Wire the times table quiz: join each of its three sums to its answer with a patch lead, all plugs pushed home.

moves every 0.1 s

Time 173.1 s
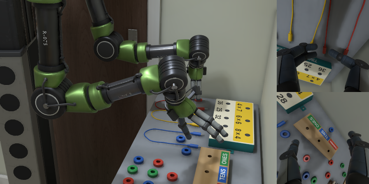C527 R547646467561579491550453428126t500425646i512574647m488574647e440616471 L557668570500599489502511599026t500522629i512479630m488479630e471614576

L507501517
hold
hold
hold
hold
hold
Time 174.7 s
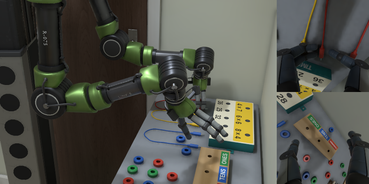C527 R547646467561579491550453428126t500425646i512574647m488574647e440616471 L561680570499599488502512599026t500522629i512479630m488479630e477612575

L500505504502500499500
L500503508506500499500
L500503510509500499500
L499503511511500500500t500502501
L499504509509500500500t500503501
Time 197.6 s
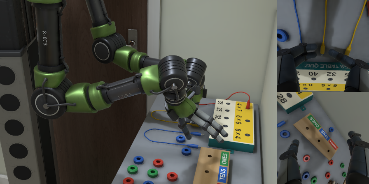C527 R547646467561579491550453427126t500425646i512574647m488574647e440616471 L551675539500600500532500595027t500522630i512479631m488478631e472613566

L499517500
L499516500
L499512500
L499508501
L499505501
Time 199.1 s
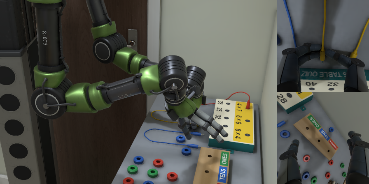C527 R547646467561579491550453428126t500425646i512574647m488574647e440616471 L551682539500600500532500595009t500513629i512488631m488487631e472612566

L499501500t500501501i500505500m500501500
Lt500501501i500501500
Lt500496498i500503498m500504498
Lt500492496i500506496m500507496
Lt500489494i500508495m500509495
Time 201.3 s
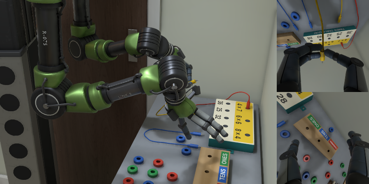C527 R547646467561579491550453428126t500425646i512574647m488574647e440616471 L545636537557582488543483589005t500511628i512491630m488489630e446616583

L487445496505508476500
L486446496506508476500
L486446496506508476500
L486447495507508476500
L486449495507507476500
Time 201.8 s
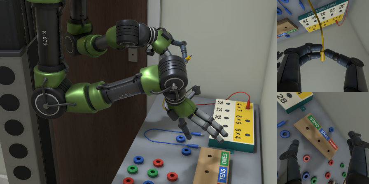C527 R547646467561579491550453428126t500425646i512574647m488574647e440616471 L541613535579560487543461581005t500511628i512491630m488489630e440615592

L486451495508507476500
L486452496508507476500
L486455496510506476500
L487457496510506477500
L487460496511505477500
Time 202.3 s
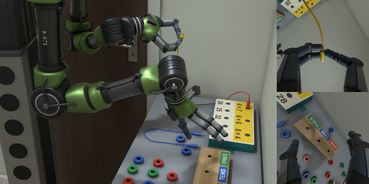C527 R547646467561579491550453428126t500425646i512574647m488574647e440616471 L536594533593534485534438571005t500511628i512491630m488489630e438614599

L488462496512504477500
L489466496513503478500
L490469496514502478500
L491473496515501479500
L492476497516500480500
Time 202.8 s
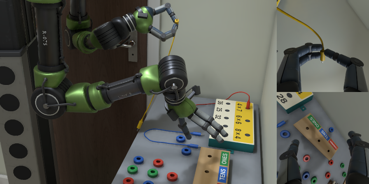C527 R547646467561579491550453428126t500425646i512574647m488574647e440616471 L532580532599507486514418556005t500511628i512491630m488489630e437613604

L494479497517499481500
L495482498517498482500
L497486498518497482500
L498489498519496483500
L500493499520495485500
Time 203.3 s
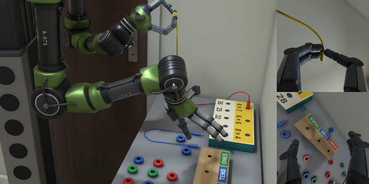C527 R547646467561579491550453428126t500425646i512574647m488574647e440616471 L531573531598485489490406533005t500511628i512491630m488489630e435612604

L502496499520494486500
L504499499521494487500
L505501500520493488500
L504502500514495492500
hold
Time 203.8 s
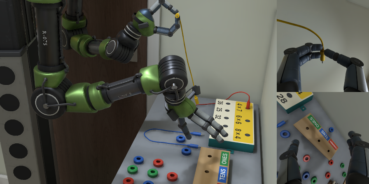C527 R547646467561579491550453428126t500425646i512574647m488574647e440616471 L533572531596473492473404506005t500511628i512491630m488489630e432612603

hold
hold
L499499500
hold
hold
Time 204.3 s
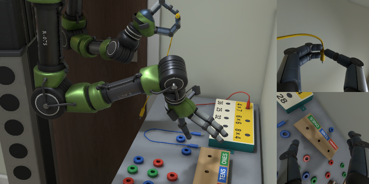C527 R547646467561579491550453428126t500425646i512574647m488574647e440616471 L533572531596472492473404505005t500511628i512491630m488489630e432612602

hold
L499499500
hold
hold
L503501500508497497500
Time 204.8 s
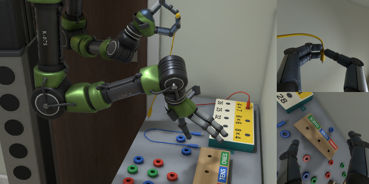C527 R547646467561579491550453428126t500425646i512574647m488574647e440616471 L533572531596472492472404505005t500511628i512491630m488489630e432612602

L507504500515494494500
L513508500520492493500
L516511501522491493500
L519514501522491494500
L520516501523491495500
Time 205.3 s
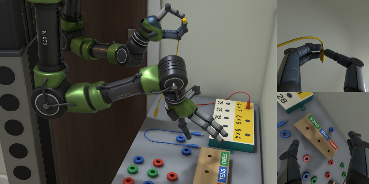C527 R547646467561579491550453428126t500425646i512574647m488574647e440616471 L539576531594465494465410475005t500511628i512491630m488489630e430613598

L523518501523491496500
L525520501523490497500
L528522501523490498500
L530524501523490499500
L532526502523490500500
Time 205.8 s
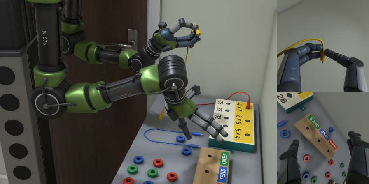C527 R547646467561579491550453428126t500425646i512574647m488574647e440616471 L550585531593464495468425443005t500511628i512491630m488489630e432614592

L534528502523490501500
L536531502523491502500
L538533501523491502500
L540535501523491503500
L541537502524491504500
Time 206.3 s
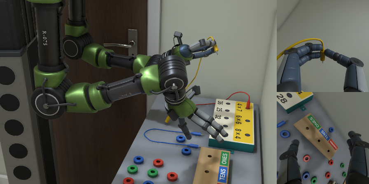C527 R547646467561579491550453428126t500425646i512574647m488574647e440616471 L566598531594467496478448418005t500511628i512491630m488489630e439616585

L542539502524492506500
L542542502523492507500
L542545502523493507500
L542547502523493508500
L541550502523494509500
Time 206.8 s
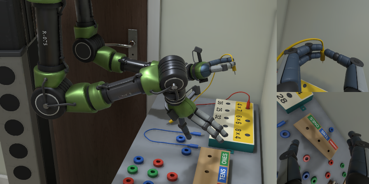C527 R547646467561579491550453428126t500425646i512574647m488574647e440616471 L584617532597476497492477403005t500511628i512491630m488489630e451616580

L540552502523494510500
L536556501521495511500
L533557501518496511500
L526557501513498512500
L521554501509499512500
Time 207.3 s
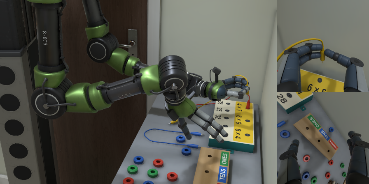C527 R547646467561579491550453428126t500425646i512574647m488574647e440616471 L599640533600491499499502400005t500511628i512491630m488489630e465615575

L515549500505499512500
L511542500504499511500
L507535500503500510500
L505527500502500508500
L502518501
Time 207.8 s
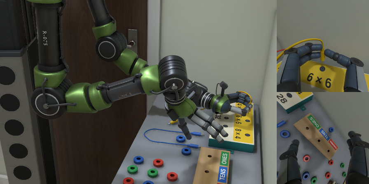C527 R547646467561579491550453428126t500425646i512574647m488574647e440616471 L603656533600505499499507400005t500511628i512491630m488489630e473613573

hold
hold
hold
hold
hold
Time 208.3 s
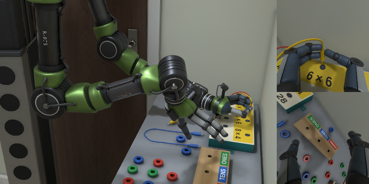C527 R547646467561579491550453428126t500425646i512574647m488574647e440616471 L603658533600506499499507400005t500511628i512491630m488489630e475613573

hold
hold
hold
hold
L498505500501500500500
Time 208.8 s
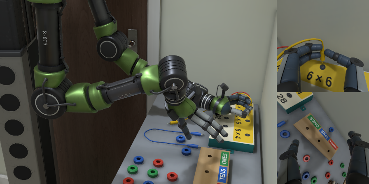C527 R547646467561579491550453428126t500425646i512574647m488574647e440616471 L603658533600506499499507400005t500511628i512491630m488489630e475613573

L497511499501499500500
L498513499
L499510499
L501506500
L502504500
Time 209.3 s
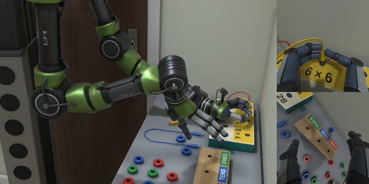C527 R547646467561579491550453428126t500425646i512574647m488574647e440616471 L603662532600506500500508400005t500511628i512491630m488489630e477612572

L502503500
L501503500
L500503500
hold
L497503500
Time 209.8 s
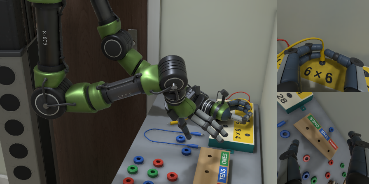C527 R547646467561579491550453428126t500425646i512574647m488574647e440616471 L604664532600506500500508400005t500511628i512491630m488489630e479611571

L496503501
L495503501
hold
hold
hold
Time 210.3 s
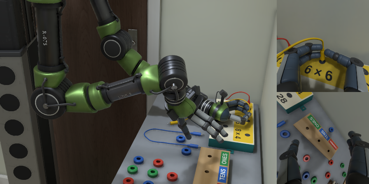C527 R547646467561579491550453427126t500425646i512574647m488574647e440616471 L603664532600506500500508400005t500511628i512491630m488488630e479611571

hold
L498503501t500487492i500510495m500512494
L497505501t500485489i500513493m500514492
L497507502t500485489
L497508502t500485489m500514492
L497509502
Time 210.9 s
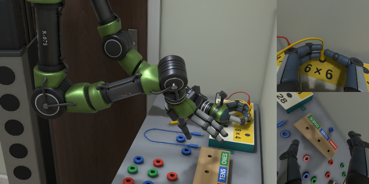C527 R547646467561579491550453428126t500425646i512574647m488574647e440616471 L603665532600505500500508400004t500510627i512491630m488489631e480611571

L497511502
L497512502501500501500
L498512502
hold
L499510502
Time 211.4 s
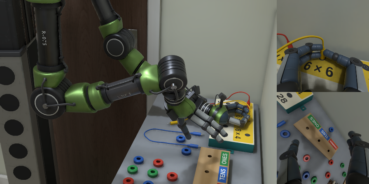C527 R547646467561579491550453428126t500425646i512574647m488574647e440616471 L602667532600505500500508400002t500509626i512491630m488489631e482610570

hold
L499508502
L499506502
L499503502
L499502501
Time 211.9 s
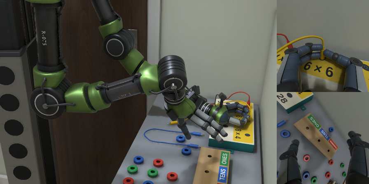C527 R547646467561579491550453428126t500425646i512574647m488574647e440616471 L602667532600506500499508400002t500509626i512491630m488489631e482610570

L499501501
L499500501
hold
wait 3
Lt500489494i500510495m500511494
L498499501t500503503i500496502m500497501
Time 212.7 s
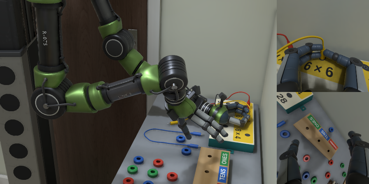C527 R547646467561579491550453427126t500425646i512574647m488574647e440616471 L602667532600506500500508400002t500509626i512491630m488489631e481610571

L495498501t500520508i500481507m500481506
L492497501t500524508i500473507m500479507
L485495500t500527507i500475505m500477505
L478493500t500515503i500486501m500487501
L469493500t500506501
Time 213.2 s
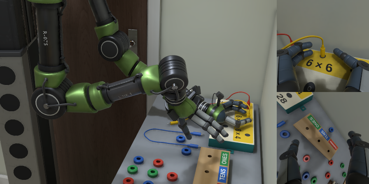C527 R548646467561579491550453428126t500425646i512574647m488574647e440616471 L599666533600507500500509400056t500537636i512464637m488465638e474613572

L463492500
L457492501m500499500
L453489501499500500500
L453482501497497501500
L455475502494493503500
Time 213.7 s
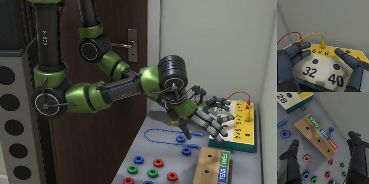C527 R547646467561579491550453428126t500425646i512574647m488574647e440616471 L582662533600507501500508400058t500538636i512463637m488463637e455616578

L458474502492490507500
L461477504491488511500
L465482504491488515500
L468487505491489517500
L471491506491490519500
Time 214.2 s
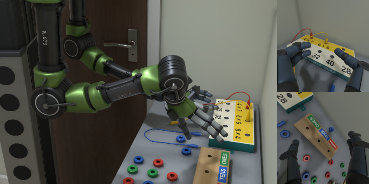C527 R547646467561579491550453428126t500425646i512574647m488574647e440616471 L566654534596524515516497401058t500538636i512463637m488463637e439616586

L473493507492491520500
L474495506492492521500
L475498506493493521500
L477499505493494522500
L478501506493495522500
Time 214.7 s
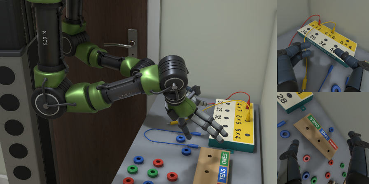C527 R547646467561579491550453428126t500425646i512574647m488574647e440616471 L555653537582553521529493404058t500538636i512463637m488463637e434615591

L479501505493496522500
L480503505493497522500
L481504505493498523500
L482505506494498523500
L482506506494499523500
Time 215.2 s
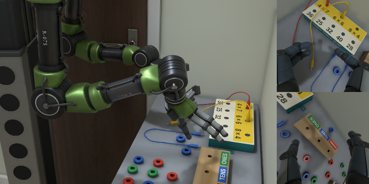C527 R547646467561579491550453428126t500425646i512574647m488574647e440616471 L547655539560578517535494407058t500538636i512463637m488463637e433615590

L483507506494500523500
L484508505494501523500
L486509505494502523500
L487511505494503523500
L489512505494503522500
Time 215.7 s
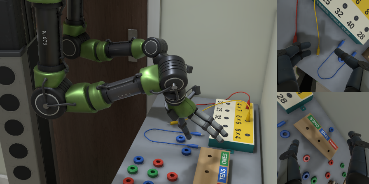C527 R547646467561579491550453428126t500425646i512574647m488574647e440616471 L540659541533594509535497406058t500538636i512463637m488463637e437616586

L490512504494503520500
L492512503495503518500
L494511502496503516500
L496511502496503514500
L498511501497503511500
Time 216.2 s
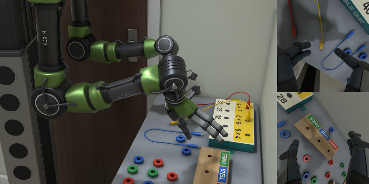C527 R547646467561579491550453428126t500425646i512574647m488574647e440616471 L537665542508600501531499405058t500538636i512463637m488463637e444616582

L498511501498502508500
L499508500500501505500
hold
L499501500500500501500
hold
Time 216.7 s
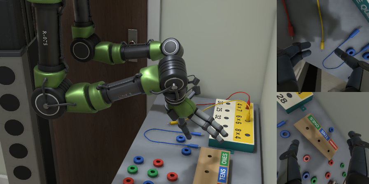C527 R547646467561579491550453428126t500425646i512574647m488574647e440616471 L536668542500600500530500405058t500538636i512463637m488463637e448616581

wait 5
L500500501
L500501501
hold
hold
hold
L499502500t500496494i500505494m500504494
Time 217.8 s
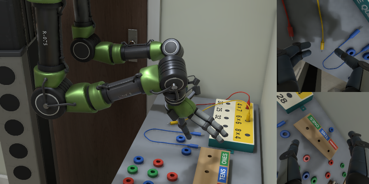C527 R547646467561579491550453428126t500425646i512574647m488574647e440616471 L537668542500600500530500405058t500538636i512463637m488463637e448616581

L499506500t500488493i500512493m500512493
L499509500t500488495i500512495m500512495
L499510501t500489498i500510498m500510498
L499510501500499500500t500497499i500503499m500502499
L499510501t500491496i500507497m500507497
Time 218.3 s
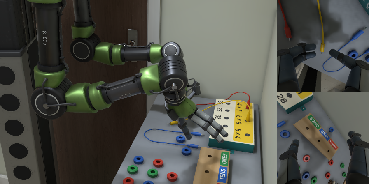C527 R547646467561579491550453428126t500425646i512574647m488574647e440616471 L537672542500600500530500405031t500524629i512476630m488476631e448616581

L499510501t500497499i500502499m500502499
L499510501t500492497i500506498m500506498
L499513500t500500501i500500501m500500501
L499516500t500503502
L499517500i500498502
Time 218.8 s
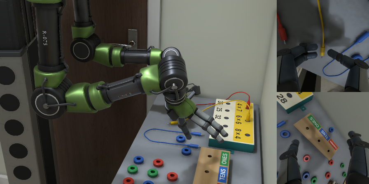C527 R547646467561579491550453428126t500425646i512574647m488574647e440616471 L536678542500600500531500405024t500521629i512480630m488480630e448616581

L499516500m500499501
L499512500
L499508500
hold
hold
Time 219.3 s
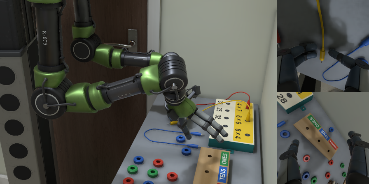C527 R547646467561579491550453428126t500425646i512574647m488574647e440616471 L536682542500600500531500405026t500522629i512479631m488479631e448616581

L499501501
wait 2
Lt500496501i500505500m500505500
hold
Lt500496500i500505500m500505500
L499502501501500500500t500495500i500505500m500505500
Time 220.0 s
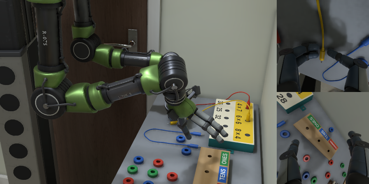C527 R547646467561579491550453427126t500425646i512574647m488574647e440616471 L537682542500600500531500405018t500518629i512484631m488484631e448616581

Lt500495500i500505500m500505500
Li500505500m500505500
Lt500496501i500505500m500505500
Lt500496501i500505500m500502500
Lt500501501i500505500m500500499
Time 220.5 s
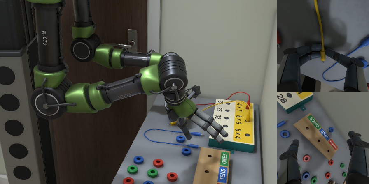C527 R547646467561579491550453427126t500425646i512574647m488574647e440616471 L537681542500600500531500405007t500513630i512490632m488488631e448616581

Lt500497498i500503498m500504498
Lt500493495i500506496m500508496
Lt500489494i500508495m500510496
hold
Li500507496m500508496
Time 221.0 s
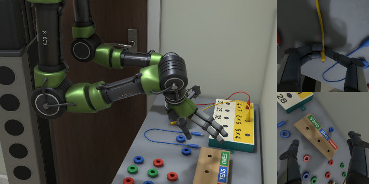C527 R547646467561579491550453428126t500425646i512574647m488574647e440616471 L537682542500600500531500405005t500512628i512491630m488490631e448617581

hold
hold
L499491501
L500481501
L502469501500500498500
L504461502500501497500
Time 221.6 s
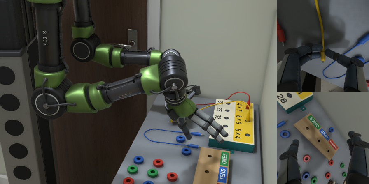C527 R548646467561579491550453428126t500425646i512574647m488574647e440616471 L537677542500600500531500405005t500512628i512491630m488490631e448617581

L508453504502502491500
L513447507503503486500
L517446509504504482500
L521448511504504479500
L524454512505505478500
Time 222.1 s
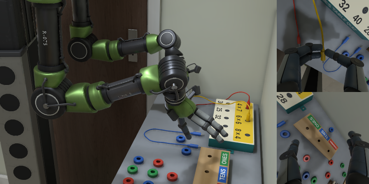C527 R547646467561579491550453428126t500425646i512574647m488574647e440616471 L543657545520598504526498404005t500512628i512491630m488490631e445616581

L526460513505505477500
L528466513505505477500
L528471514504505476500
L529476514504505476500
L529480514504505476500
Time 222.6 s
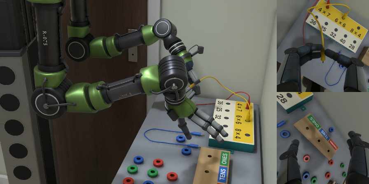C527 R547646467561579491550453428126t500425646i512574647m488574647e440616471 L555643551550586507519497402005t500512628i512491630m488490631e442616582

L530484514505505476500
L530488515505505476500
L530492515505505476500
L529495515505505477500
L529498514504505477500
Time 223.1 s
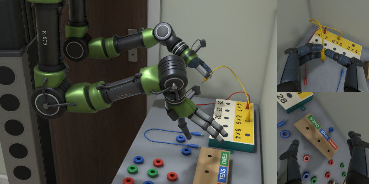C527 R547646467561579491550453428126t500425646i512574647m488574647e440616471 L569637557576564507510499401005t500512628i512491630m488490631e440616582

L529502514504505476500
L529506514504505476500
L528510515505504476500
L527513514505504477500
L525516513504504479500
